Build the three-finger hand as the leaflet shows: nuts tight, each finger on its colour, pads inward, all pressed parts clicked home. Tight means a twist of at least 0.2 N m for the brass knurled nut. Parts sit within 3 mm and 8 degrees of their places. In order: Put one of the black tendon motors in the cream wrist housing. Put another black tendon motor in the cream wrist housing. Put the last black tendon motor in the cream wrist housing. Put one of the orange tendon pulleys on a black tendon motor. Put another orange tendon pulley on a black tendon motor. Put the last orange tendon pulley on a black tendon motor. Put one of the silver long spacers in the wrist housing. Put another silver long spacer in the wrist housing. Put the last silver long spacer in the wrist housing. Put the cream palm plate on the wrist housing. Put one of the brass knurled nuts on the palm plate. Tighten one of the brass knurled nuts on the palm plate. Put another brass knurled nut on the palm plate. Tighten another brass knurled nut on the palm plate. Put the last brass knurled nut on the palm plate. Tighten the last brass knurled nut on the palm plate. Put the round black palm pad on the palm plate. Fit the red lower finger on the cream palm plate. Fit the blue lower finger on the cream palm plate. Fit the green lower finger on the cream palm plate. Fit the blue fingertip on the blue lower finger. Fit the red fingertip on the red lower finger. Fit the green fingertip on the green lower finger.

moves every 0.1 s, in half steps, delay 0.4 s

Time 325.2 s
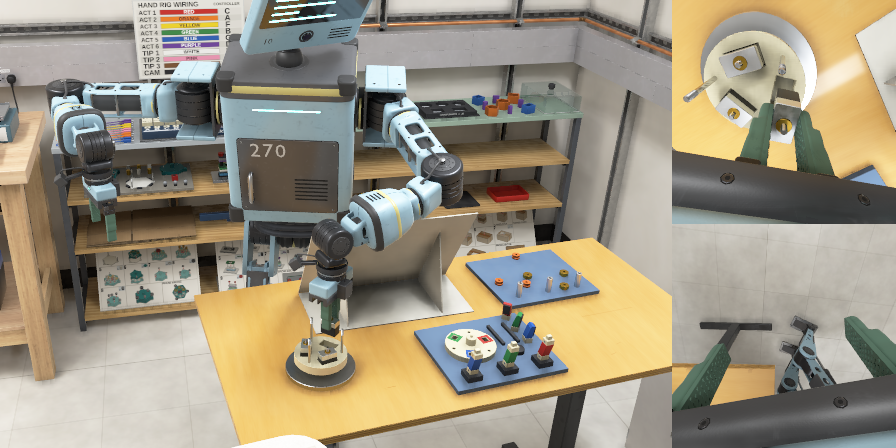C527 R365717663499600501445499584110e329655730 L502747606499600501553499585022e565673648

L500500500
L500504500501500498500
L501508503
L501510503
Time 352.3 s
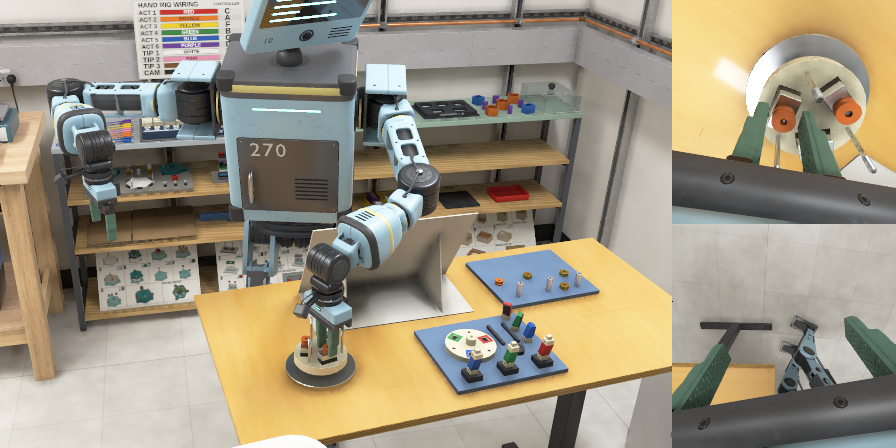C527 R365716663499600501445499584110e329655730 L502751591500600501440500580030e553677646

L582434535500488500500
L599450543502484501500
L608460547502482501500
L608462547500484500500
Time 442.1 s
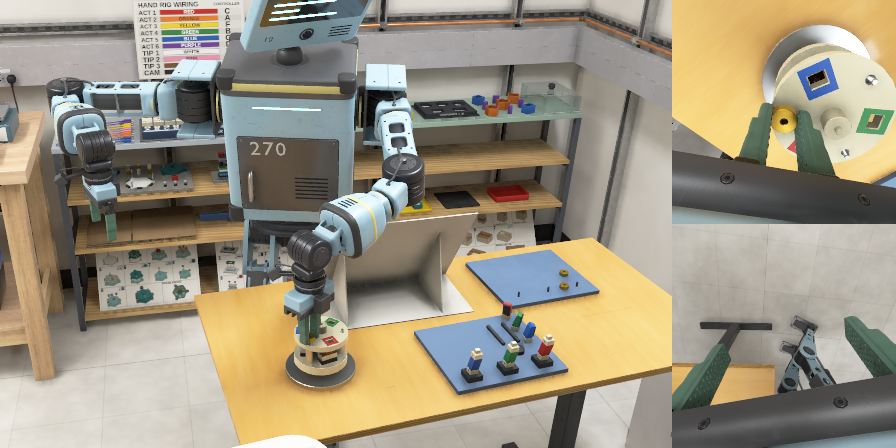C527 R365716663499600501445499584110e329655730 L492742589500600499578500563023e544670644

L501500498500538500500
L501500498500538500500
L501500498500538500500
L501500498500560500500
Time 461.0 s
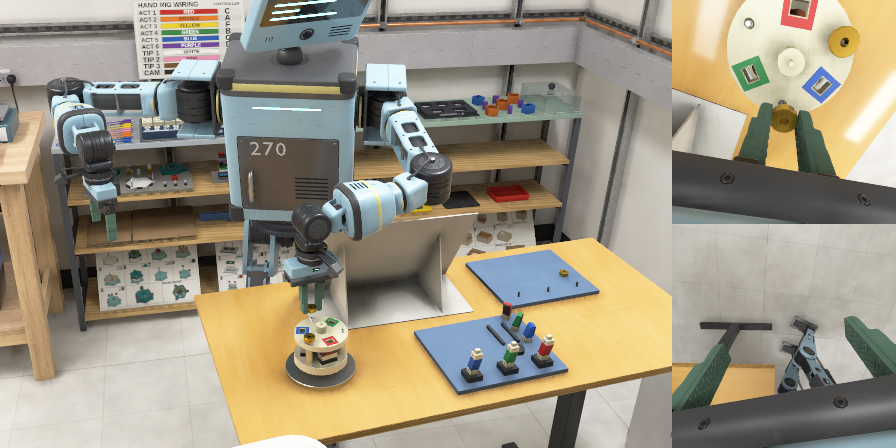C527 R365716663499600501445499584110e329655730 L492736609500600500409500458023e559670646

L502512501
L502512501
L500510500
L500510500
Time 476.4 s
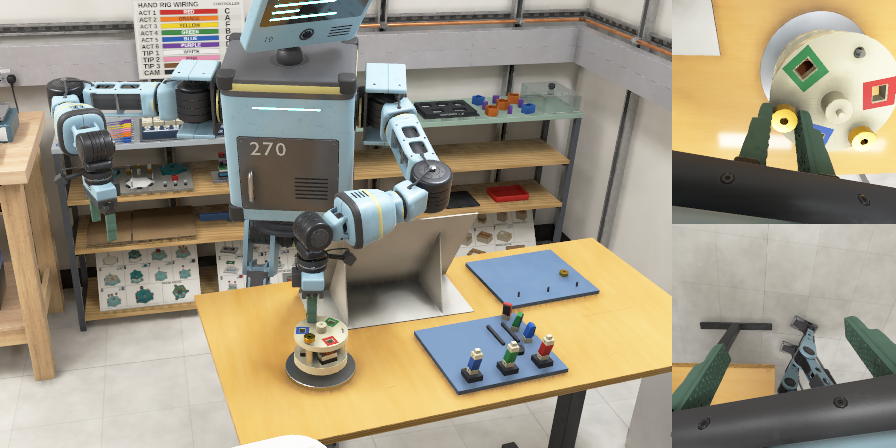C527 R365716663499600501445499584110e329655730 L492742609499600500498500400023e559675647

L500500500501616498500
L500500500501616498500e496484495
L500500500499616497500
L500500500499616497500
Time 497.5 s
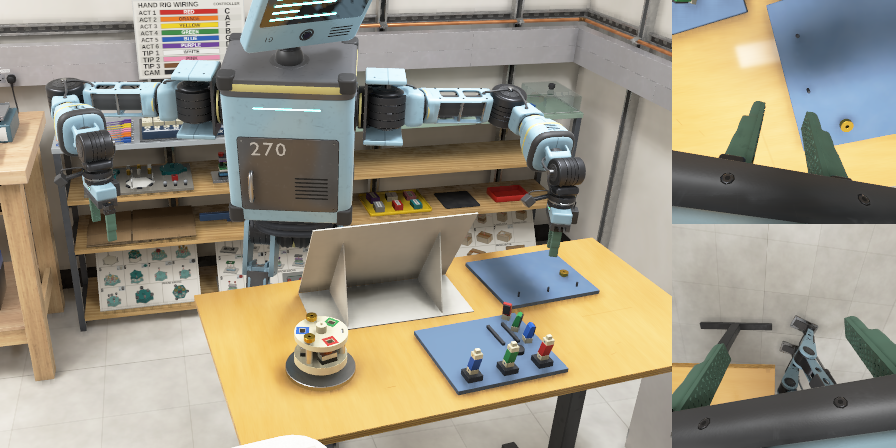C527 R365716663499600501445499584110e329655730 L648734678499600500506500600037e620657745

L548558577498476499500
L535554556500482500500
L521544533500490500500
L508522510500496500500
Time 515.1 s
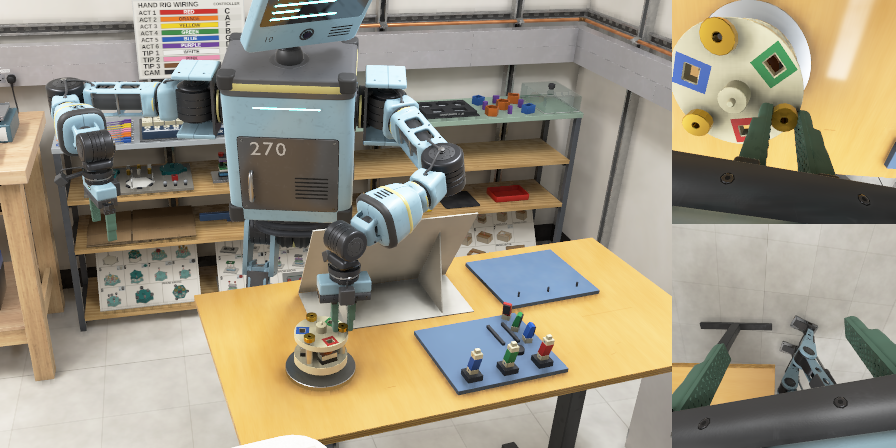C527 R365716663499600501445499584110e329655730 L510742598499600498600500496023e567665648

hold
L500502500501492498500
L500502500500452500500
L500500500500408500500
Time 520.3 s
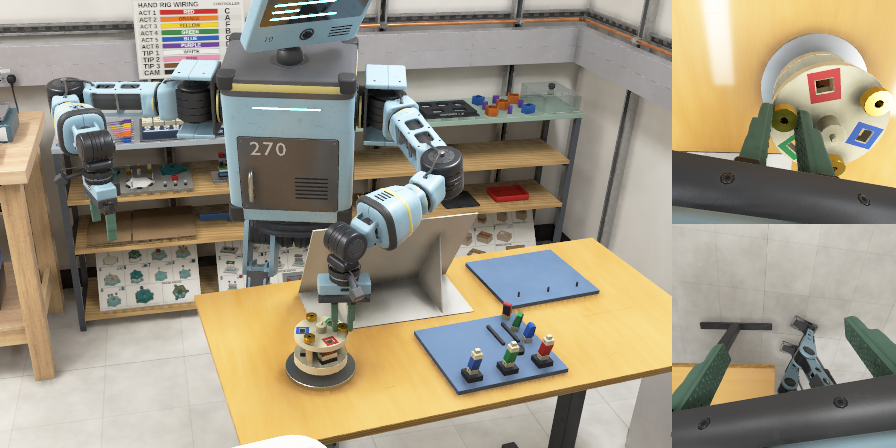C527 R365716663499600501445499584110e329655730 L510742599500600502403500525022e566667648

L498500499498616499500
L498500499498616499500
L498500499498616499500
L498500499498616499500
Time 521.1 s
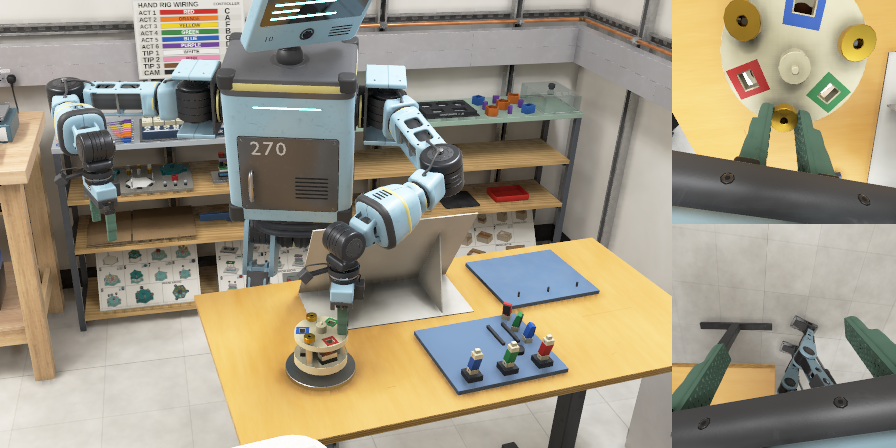C527 R365716663499600501445499584110e329655730 L510742598501600500530500595022e566665647

L498500499499616497500
L498500499499616497500e499492497
L498500499501618498500
L500500500501608498514
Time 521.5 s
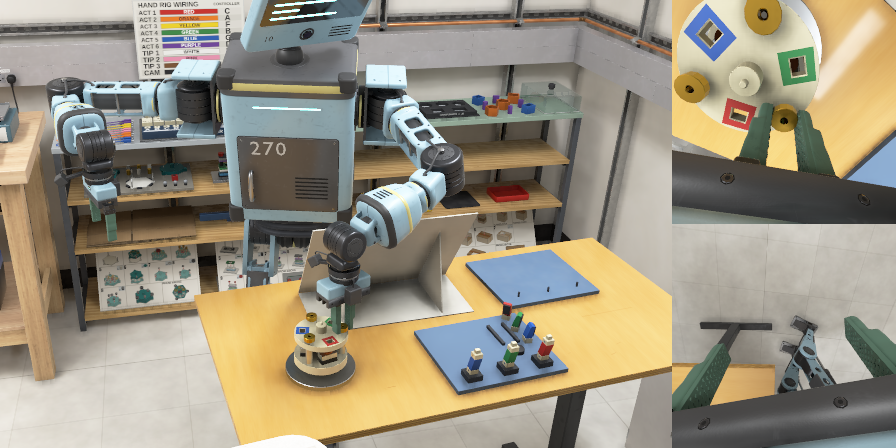C527 R365716663499600501445499584110e329655730 L510742598500600499592501539022e566665648

L500500500498568499509
L500502500498524499500
hold
L500500500501492498500
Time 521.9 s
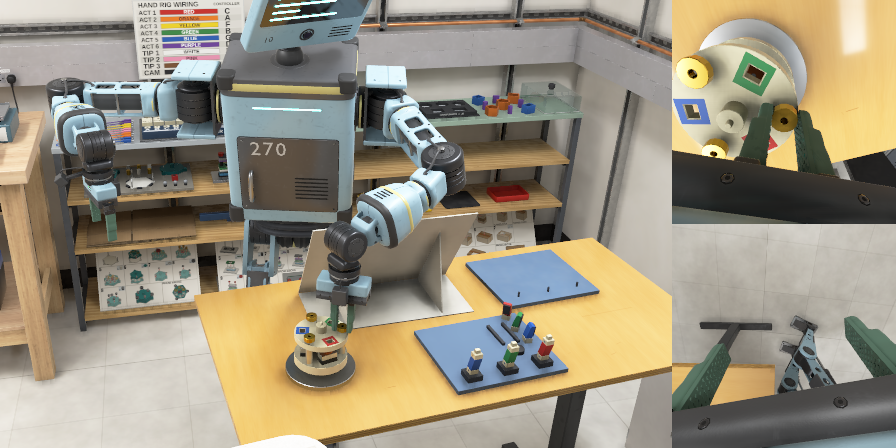C527 R365716663499600501445499584110e329655730 L510742598499600499585501447026e567664647

L500500500500452500500
L500500500499408502500
L502500501501388503500
L500498500502384501500e496496499
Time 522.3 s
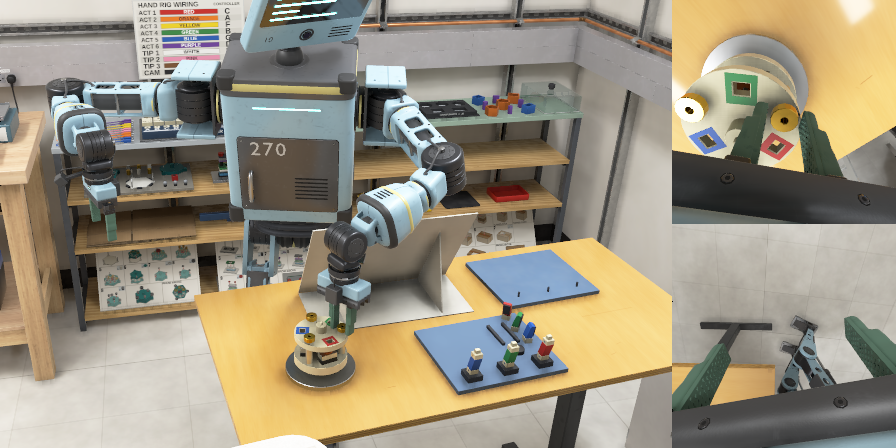C527 R365716663499600501445499584110e329655730 L510742598499600499580500440031e566664647

L500500500500384500500
L500500500500386500500
L501502503500384500500
L500498500499384502500
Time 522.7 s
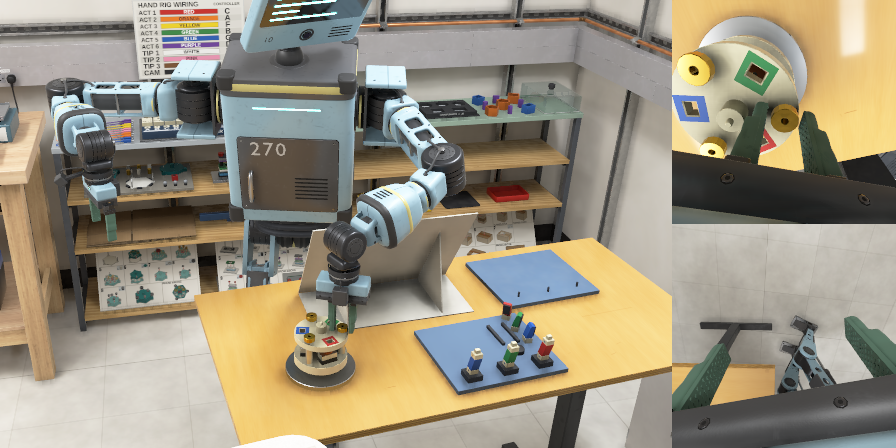C527 R365716663499600501445499584110e329655730 L510742598499600499600501501031e566665647

L500500500499384502500
L502500501500384500500e498498499
L502500501500384500500
L500500500499384502500
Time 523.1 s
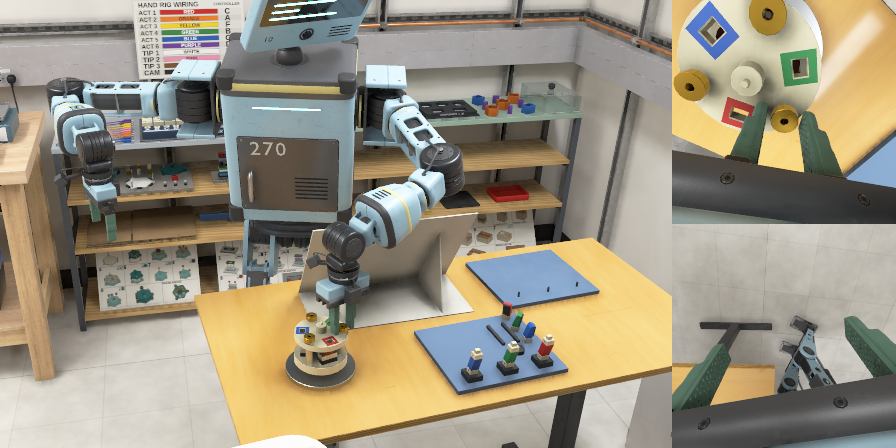C527 R365716663499600501445499584110e329655730 L510742598501600499564500577031e566665647

L500500500499384502500
L500500500500384500500
L500500500500384500500
L499500502500384500500
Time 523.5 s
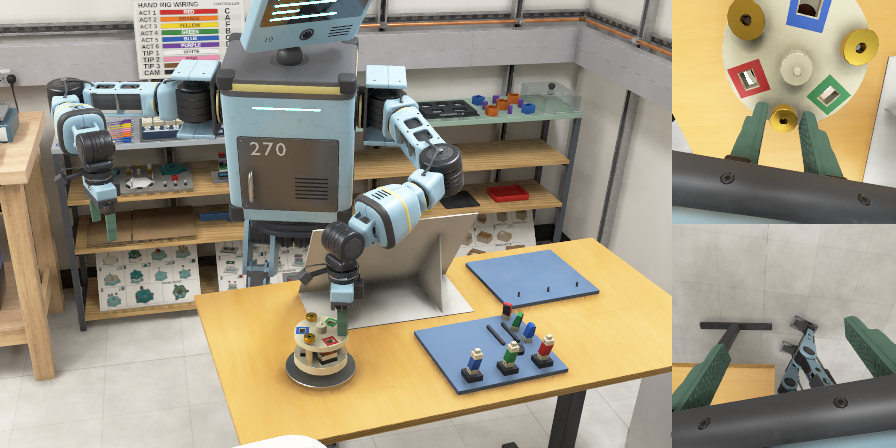C527 R365716663499600501445499584110e329655730 L510742599502600500483500599031e566665647

L500500500499384502500e502496501
L500500500499384502500
L500498500500384500500
L499500502500384500500
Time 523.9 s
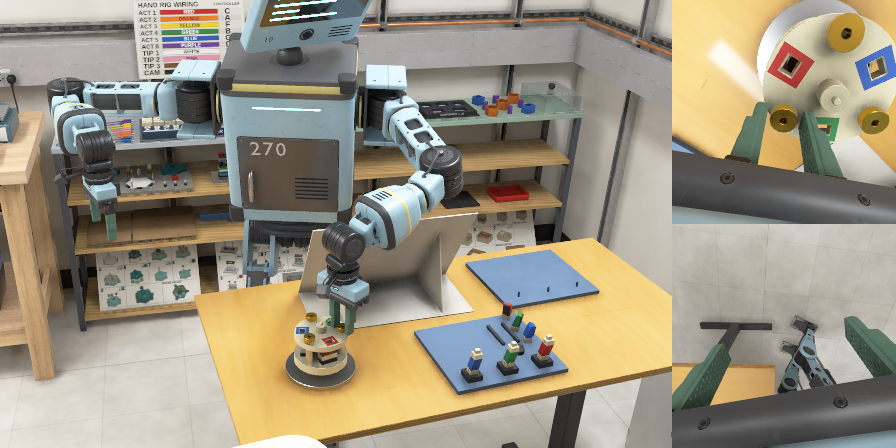C527 R365716663499600501445499584110e329655730 L510742599501600501414500551031e566667647

L500500500500384500500
L500500500500384500500
L500500500499384502500
L498500499499384502500
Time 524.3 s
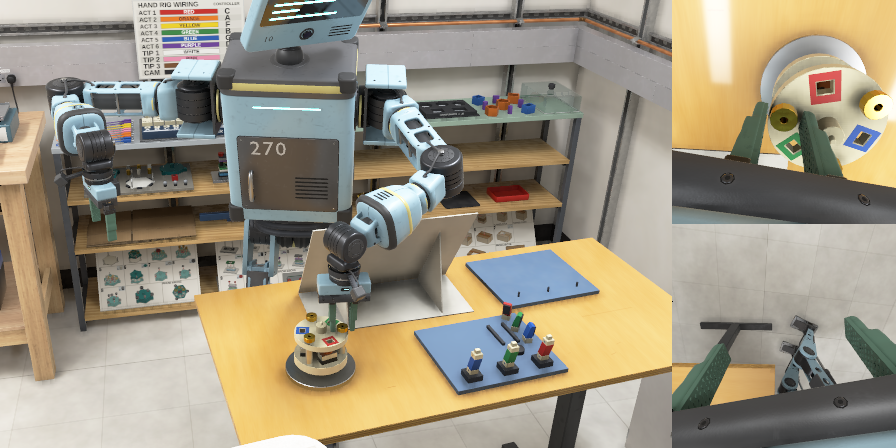C527 R365716663499600501445499584110e329655730 L510742599500600501406500467031e566667648

L500500500500384500500e503498499
L500500500500392500500
L500500500500432500500
hold
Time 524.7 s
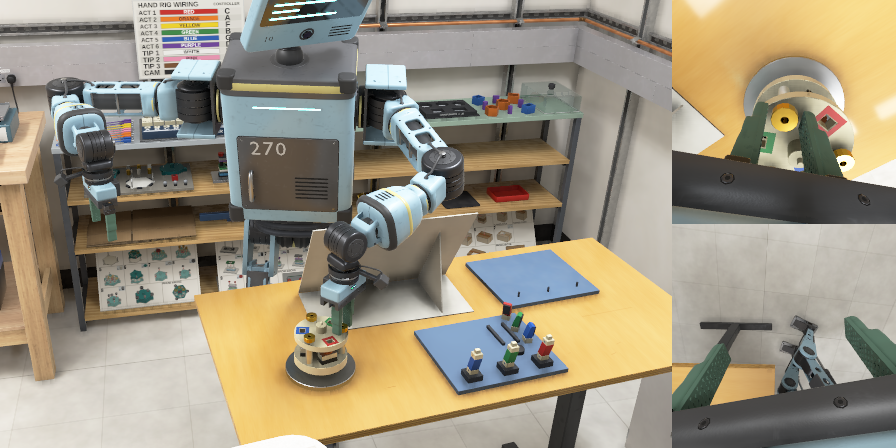C527 R365716663499600501445499584110e329655730 L510742599499600500464500407031e567668648

L500500500
hold
L500500500500500500484
hold
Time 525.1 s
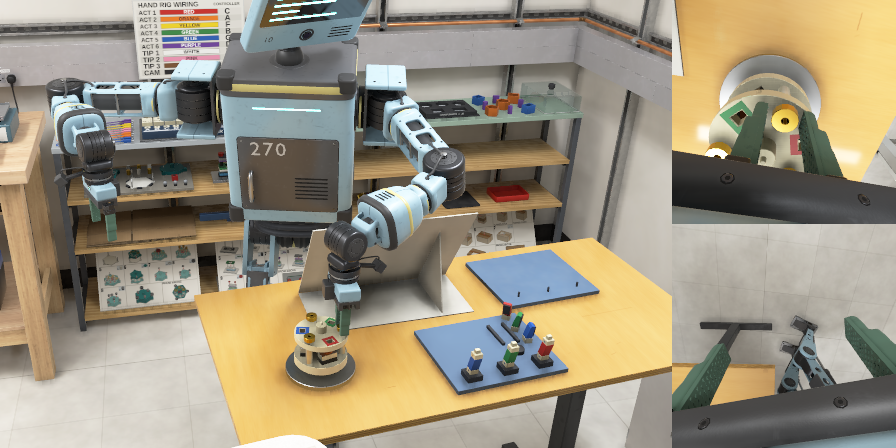C527 R365716663499600501445499584110e329655730 L510742599499600500526500403031e567668648

hold
hold
L499500502500508500500
L499500502500548500500
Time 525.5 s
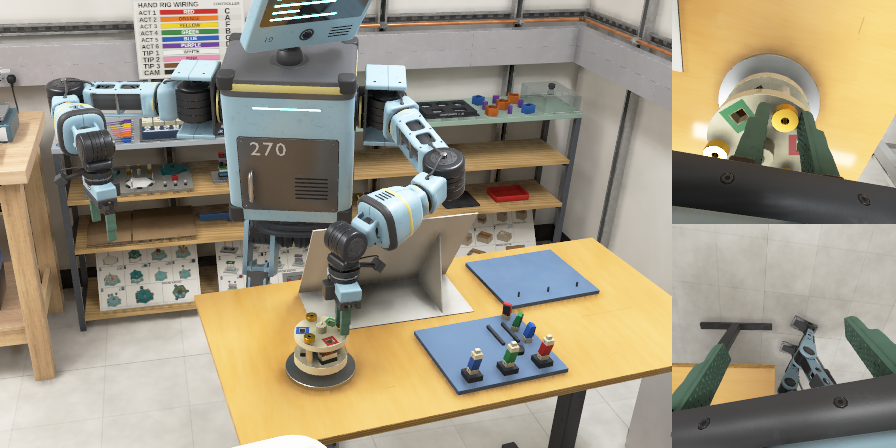C527 R365716663499600501445499584110e329655730 L510742598499600500526500403023e567668648

L499500502502592501490
L499500502500612500500
L499500502501616498500
L499500502501616498500
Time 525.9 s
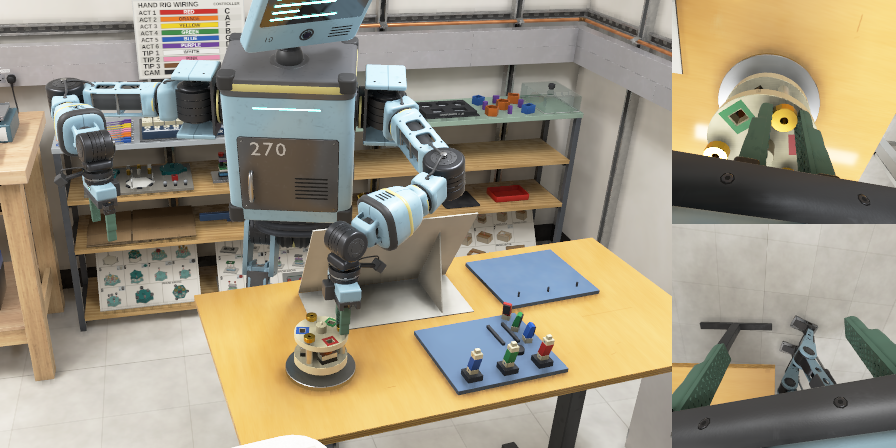C527 R365716663499600501445499584110e329655730 L510742599499600500502500400023e567668648

L499500502501616498500
L499500502501616498500e495490497
L499500502501616498500
L499500502501616498500
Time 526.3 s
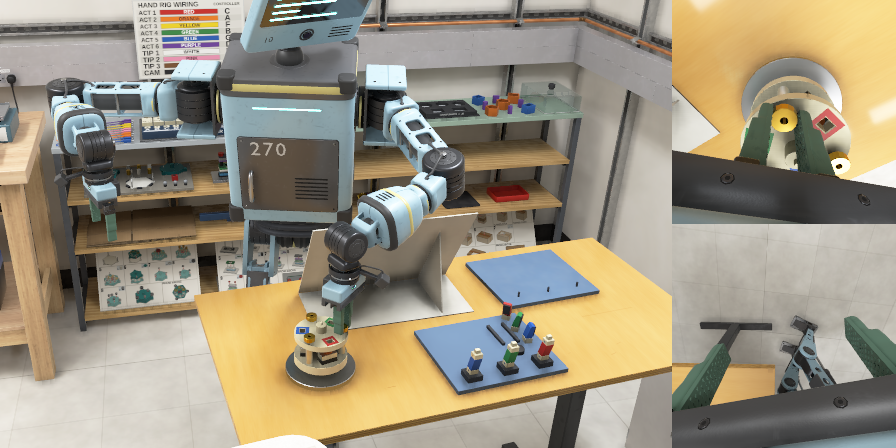C527 R365716663499600501445499584110e329655730 L510742599499600501425500434022e567668648

L499500502501616498500
L499500502501616498500
L499500502501616498500
L499500502501616498500
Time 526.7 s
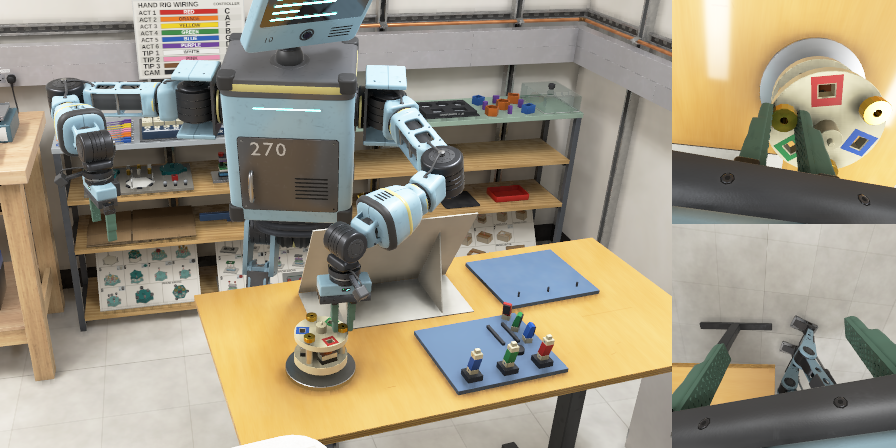C527 R365716663499600501445499584110e329655730 L510742599500600501400500504022e566666647

L499500502499616497500
L499500502498616499500
L499500502500610500500e500490500
L499500502500584500500
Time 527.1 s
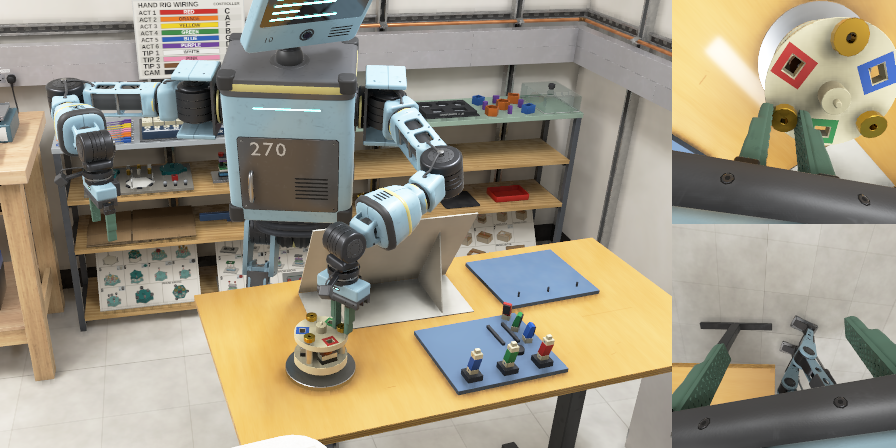C527 R365716663499600501445499584110e329655730 L510742599501600501438500578022e566666647

L499500502500556500500
L499500502500542500500
L499500502500538500500
L499500502500538500500
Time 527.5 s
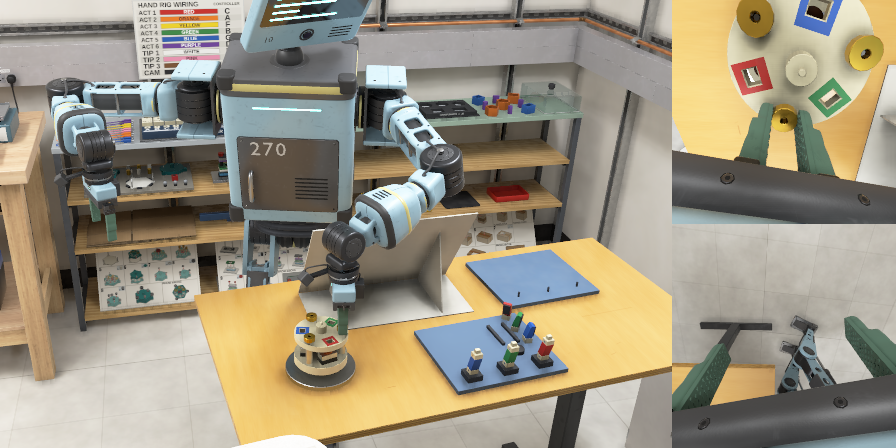C527 R365716663499600501445499584110e329655730 L510742598501600500510500599022e566665647

L499500502500544500500
L499500502501570498500
L499500502501598498500
L499500502501614498500
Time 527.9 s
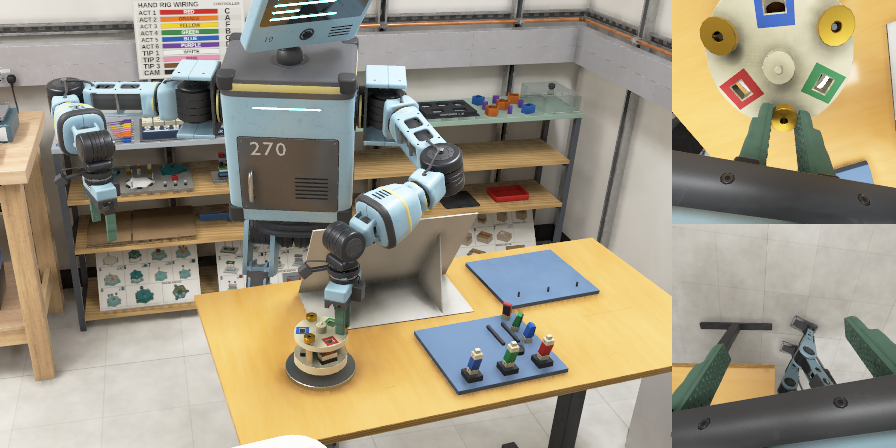C527 R365716663499600501445499584110e329655730 L510742598501600499544500590022e566665647

L499500502501612498500
L499500502500584500500
L499500502500554500500
L499500502500542500500
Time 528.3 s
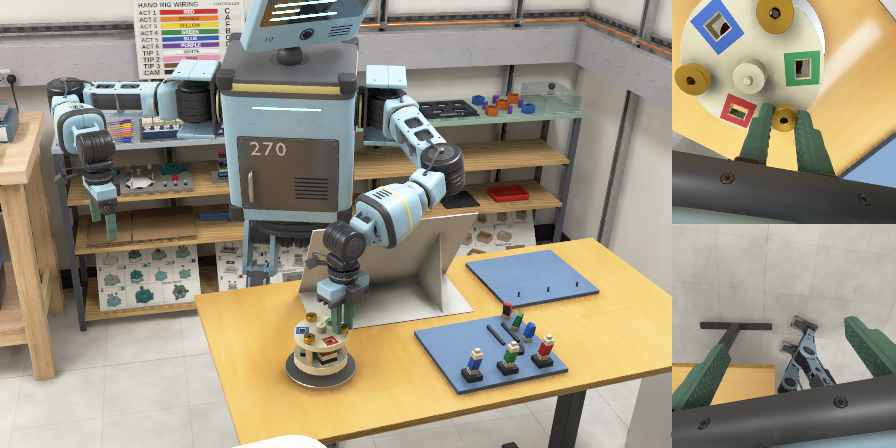C527 R365716663499600501445499584110e329655730 L510742598500600499592500538022e566665648

L499500502498538499500
L499500502499538497500
L499500502501544498500
L499500502501570498500
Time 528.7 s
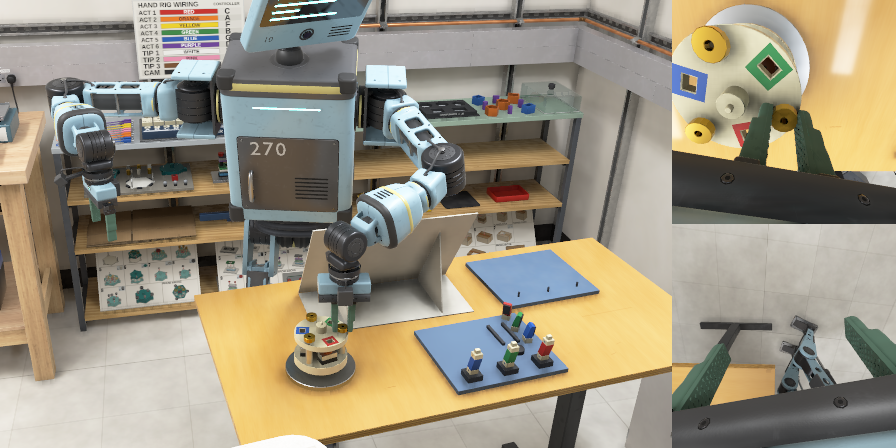C527 R365716663499600501445499584110e329655730 L510742598499600499600501500022e567665648

L499500502501590498515e498492499
L499500502501564498509
L500500500500524500500
L500500500500504500500
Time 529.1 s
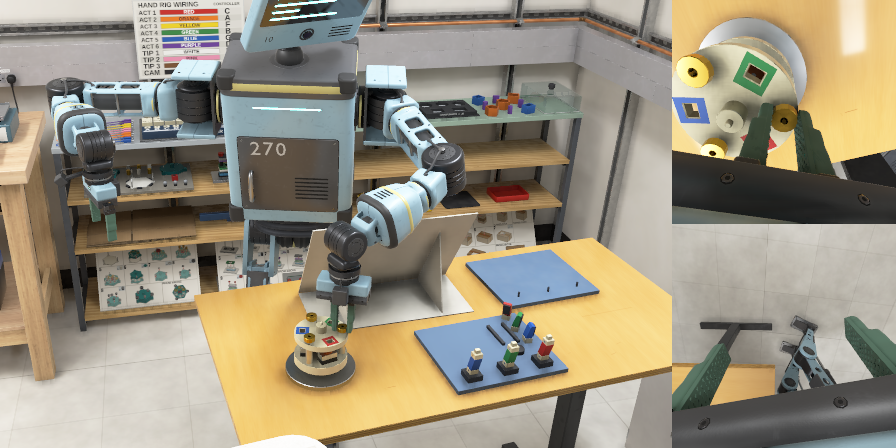C527 R365716663499600501445499584110e329655730 L510742598499600499593500462022e567665648

L500500500500492500500
L501500498500452500500
L501500498500408500500
L500500500500388500500
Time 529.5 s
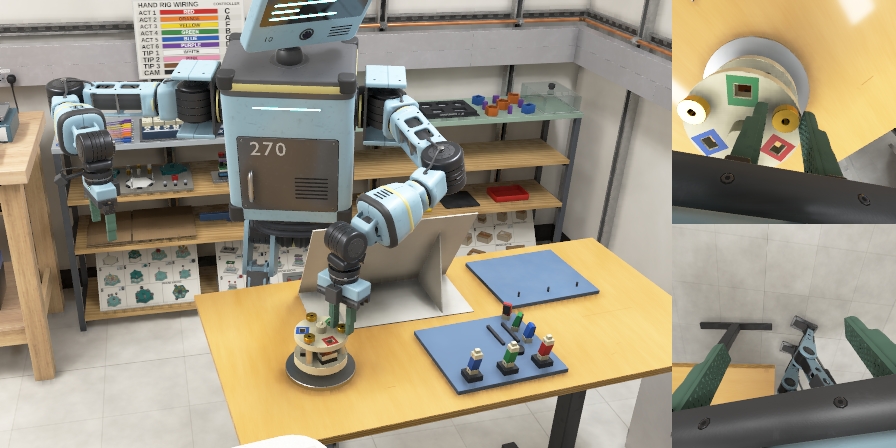C527 R365716663499600501445499584110e329655730 L510742599499600499578501437031e567664648

L500500500500386500500
L500500500500384500500
L500500500500382500500
L500500500499384502500e498496499
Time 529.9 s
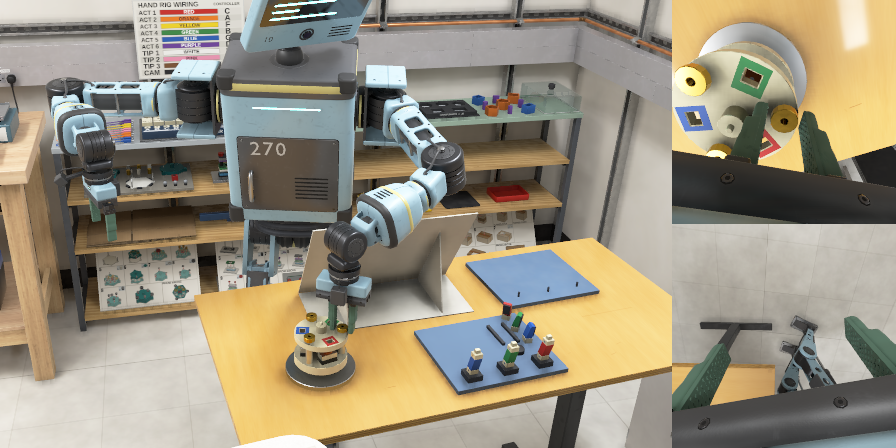C527 R365716663499600501445499584110e329655730 L510742599500600499599500489031e566664648

L502500501499386502500
L502500501500384500500
L502500501500384500500
L500500500499384502500
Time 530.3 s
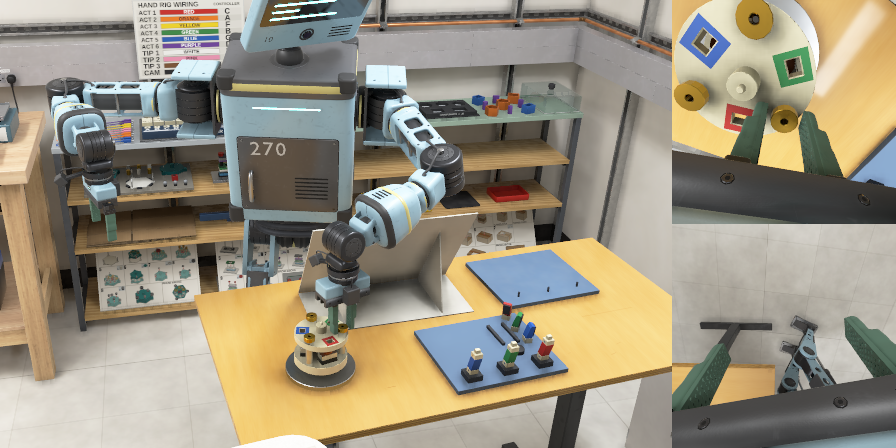C527 R365716663499600501445499584110e329655730 L510742599501600499565500576031e566665647

L500500500499384502500
L500502500500384500500
L500500500500384500500e497498498
L500500500500384500500
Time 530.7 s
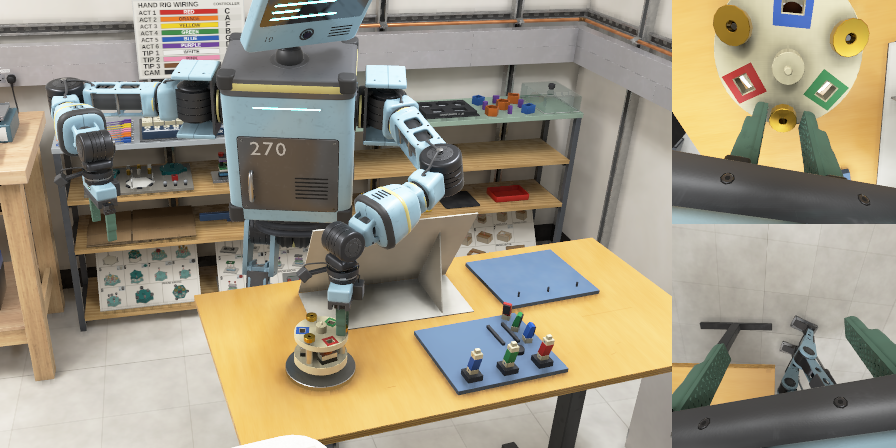C527 R365716663499600501445499584110e329655730 L510742599501600500484500599031e566665647

L500498500499384502500
L499500502499386502500
L500500500500386500500
L500500500500384500500
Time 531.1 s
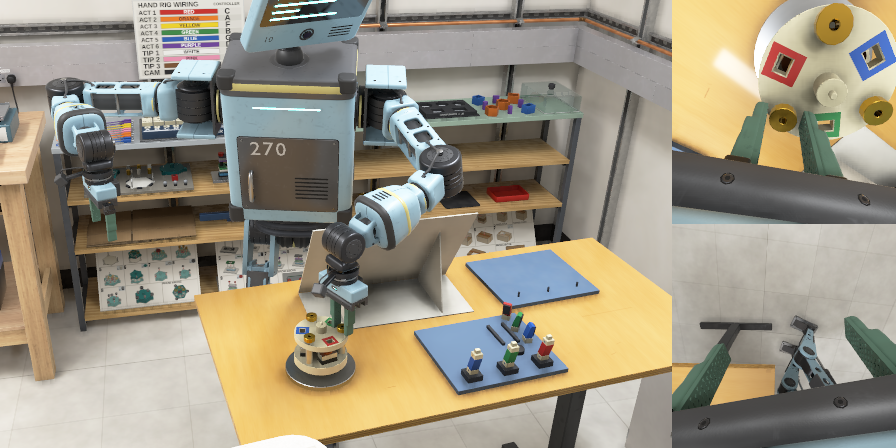C527 R365716663499600501445499584110e329655730 L510742599501600501420500561031e565666647

L498500499500384500500
L500500500500384500500e502498501
L500500500499384502500
L500500500499384502500
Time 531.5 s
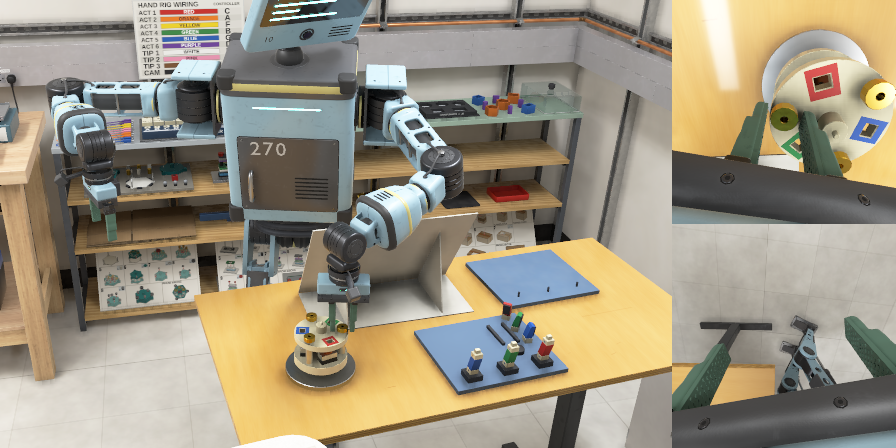C527 R365716663499600501445499584110e329655730 L510742599500600501405500469031e566667648

L500502500502386501500
L498500499500384500500
L498500499500392500500
L500500500500432500500
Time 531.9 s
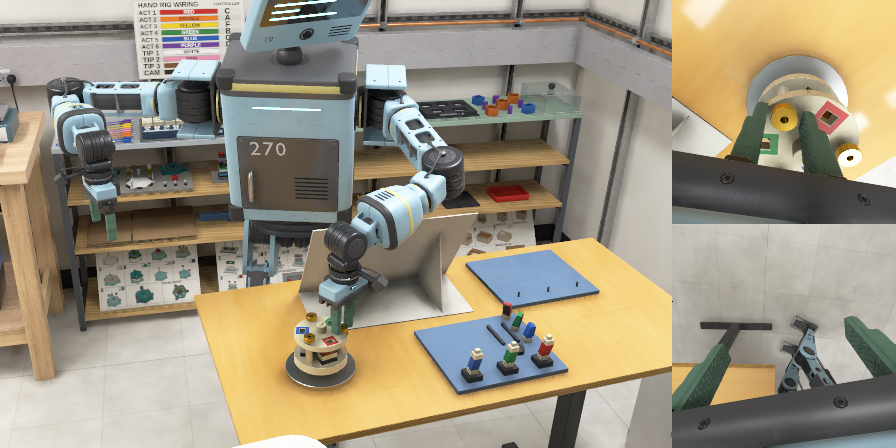C527 R365716663499600501445499584110e329655730 L510742599499600500453500412031e567667648

hold
hold
hold
L500500500500500500484
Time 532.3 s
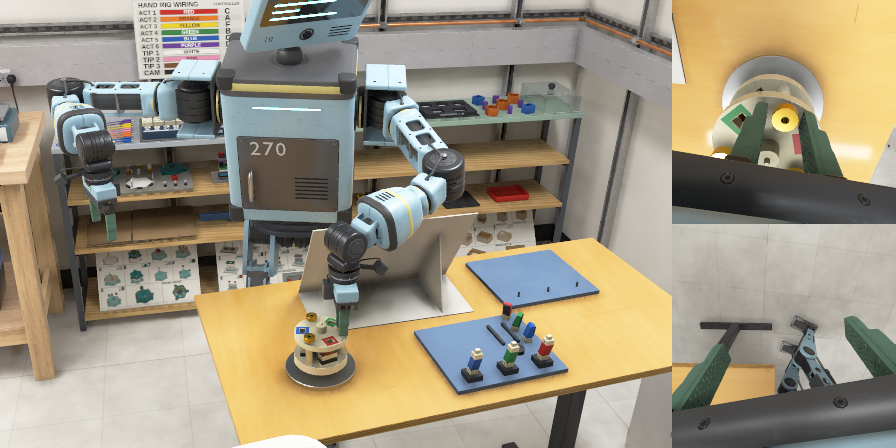C527 R365716663499600501445499584110e329655730 L510742599499600500523500403031e567669648

hold
hold
hold
L499500502500526500500
L499500502500572500500e498492499
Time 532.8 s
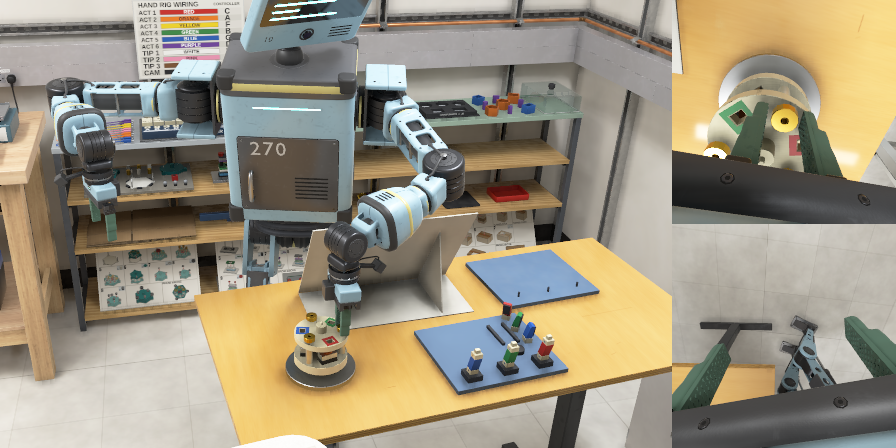C527 R365716663499600501445499584110e329655730 L510742598499600500524500403023e567669648

L499500502500604500490
L499500502500614500500
L499500502501616498500
L499500502501616498500
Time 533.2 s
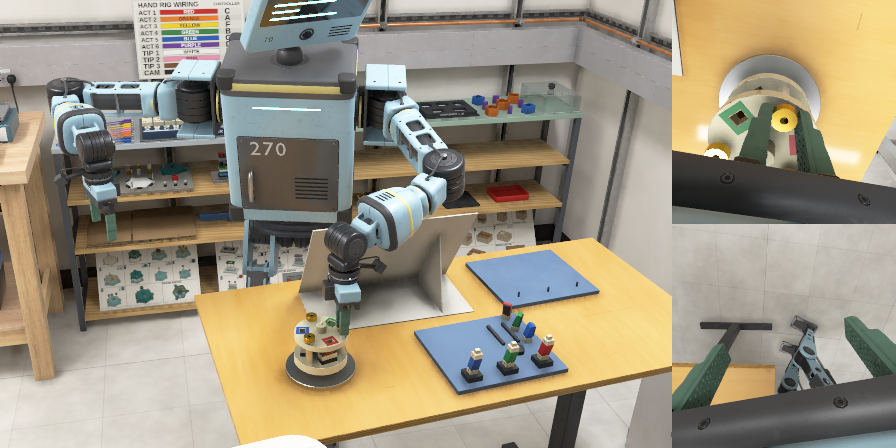C527 R365716663499600501445499584110e329655730 L510742599499600500500500400023e567668648

L499500502501616498500
L499500502501616498500
L499500502501616498500
L499500502501616498500
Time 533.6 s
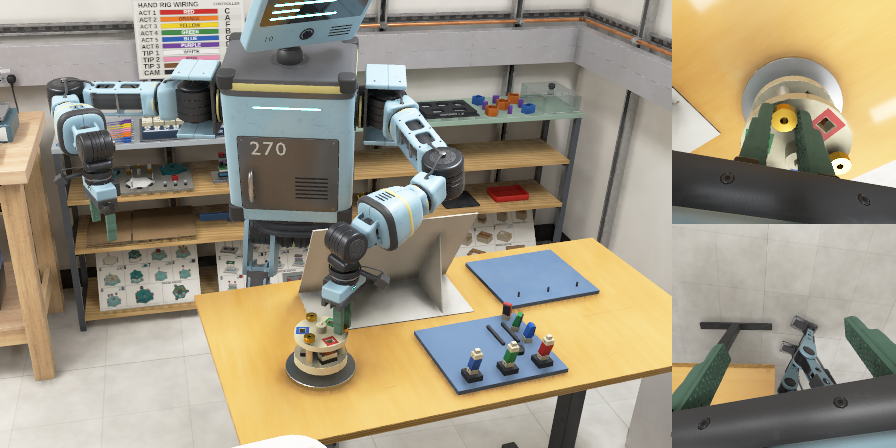C527 R365716663499600501445499584110e329655730 L510742599499600501424500435023e566667648

L499500502500616500500e498490496
L499500502500616500500
L499500502500616500500
L499500502500616500500
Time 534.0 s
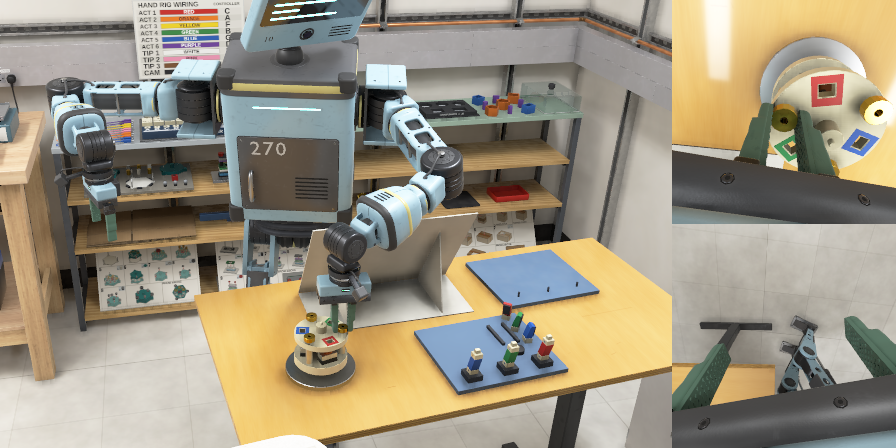C527 R365716663499600501445499584110e329655730 L510742599500600502400500505023e566667648

L499500502498616499500
L499500502498616499500
L499500502501616498500
L499500502501616498500
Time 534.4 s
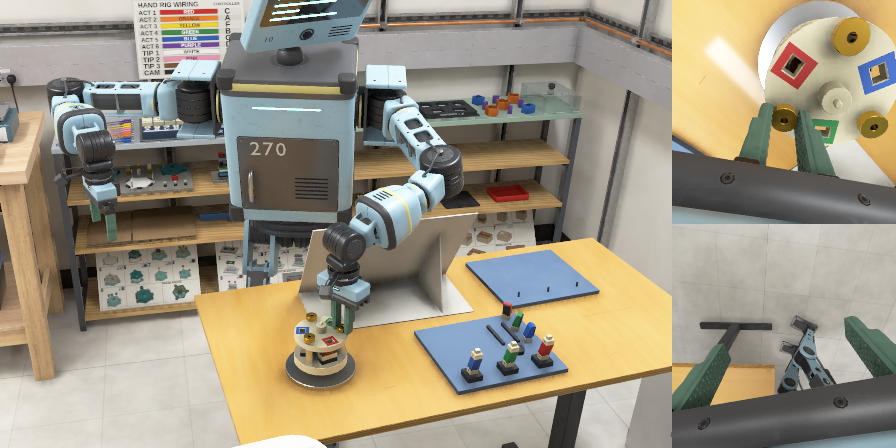C527 R365716663499600501445499584110e329655730 L510742599501600501447500585023e566666647

L499500502500616500500
L499500502500616500500
L499500502501616498500e500492500
L499500502501614498500
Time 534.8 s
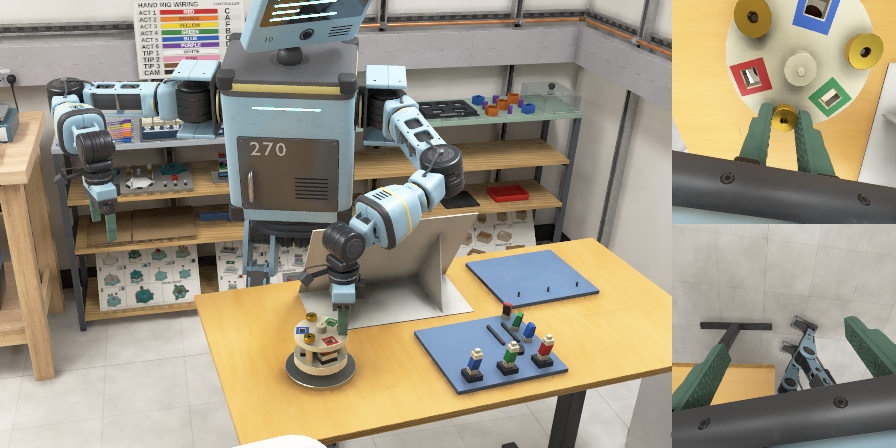C527 R365716663499600501445499584110e329655730 L510742598501600499531500595023e566665647

L499500502501616498500
L500500500500486500500
hold
hold
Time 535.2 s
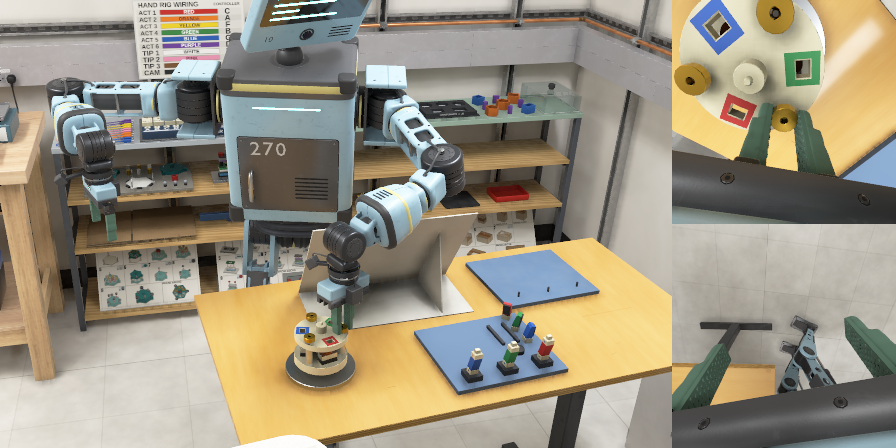C527 R365716663499600501445499584110e329655730 L510742598500600499587501548023e566664648

hold
hold
L500500500500514500500
L500500500500530500500
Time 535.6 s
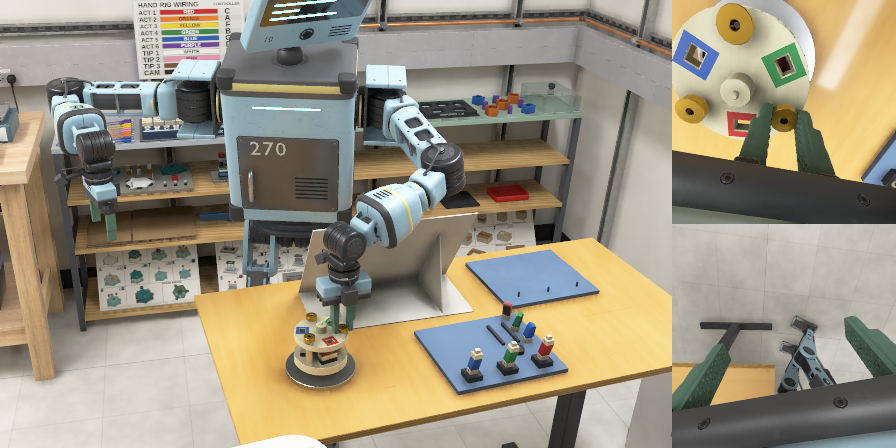C527 R365716663499600501445499584110e329655730 L510742598500600499590500544023e566665648

L500500500500540500500
L500500500500538500500
L500500500500524500500
hold
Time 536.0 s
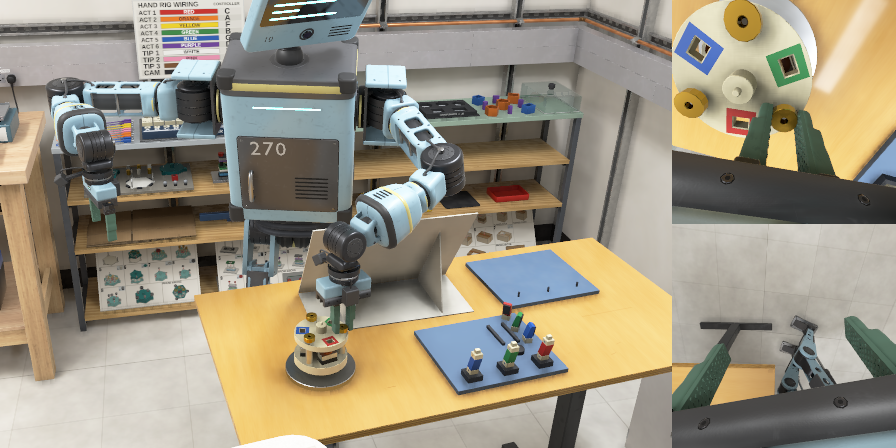C527 R365716663499600501445499584110e329655730 L510742598500600499592500538023e566665648

hold
L500500500500504500515
L500500500500502500510
L500500500500502500500
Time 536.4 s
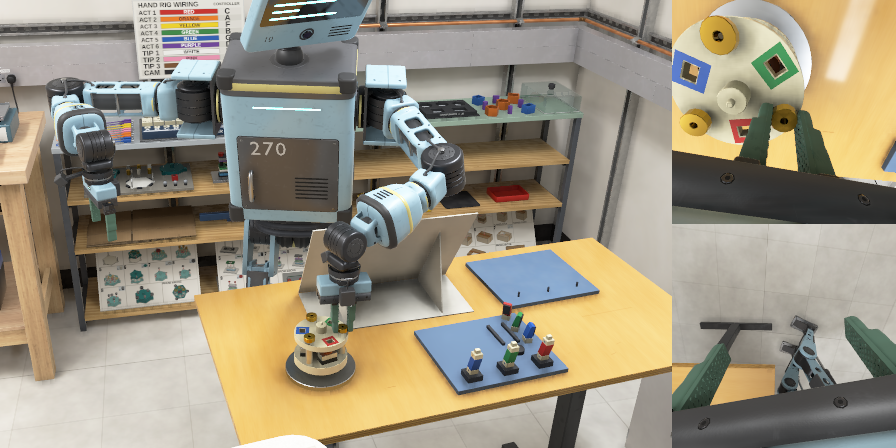C527 R365716663499600501445499584110e329655730 L510742598500600499598501519023e566665648

hold
hold
hold
L500480500
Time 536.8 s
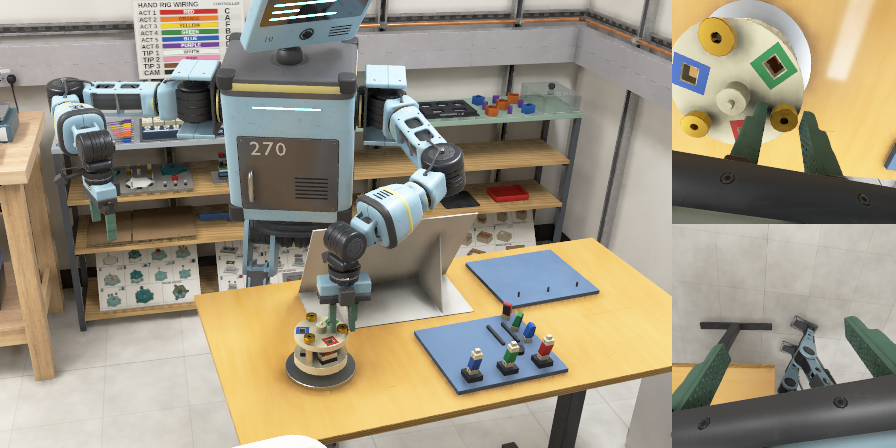C527 R365716663499600501445499584110e329655730 L510742598500600499598500518033e566665648

L508460503500498500500
L542456506500492500500
L578470513500488500512
L604494516500484500500e579486537
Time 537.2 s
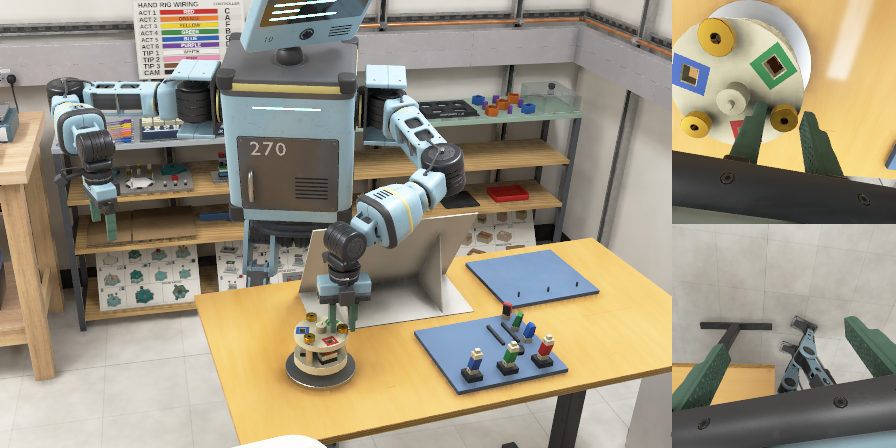C527 R365716663499600501445499584110e329655730 L510739598500600499598501518033e567664648

L615514518502480501500e579494544
L618526520502480501500
L617526519500482500500
L618526520501480498500
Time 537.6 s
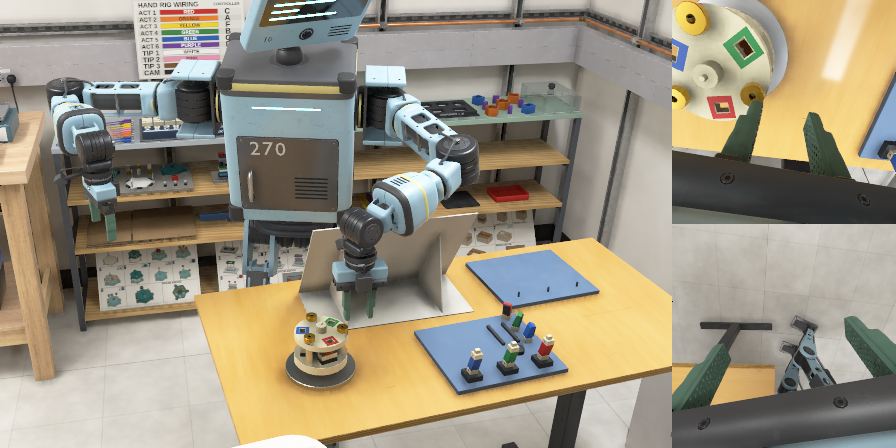C527 R365716663499600501445499584110e329655730 L524735601500600498597501525045e579660653

L618524517502480501500
L617526519502480501500
L618526520501480498500
L615524518501482498500
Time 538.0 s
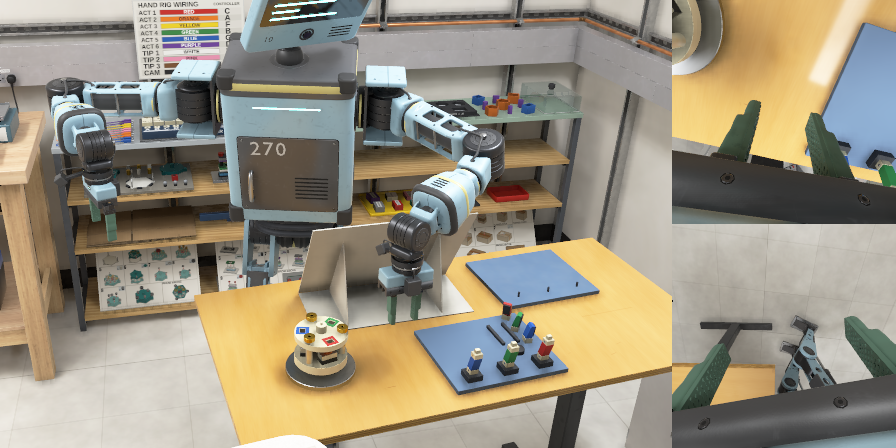C527 R365716663499600501445499584110e329655730 L553741605500600499591501541045e595661664

L617526519500480500500e532500542
L618526517500480500500e527500539
L618524517500480500500e521504533
L614526519500482500500
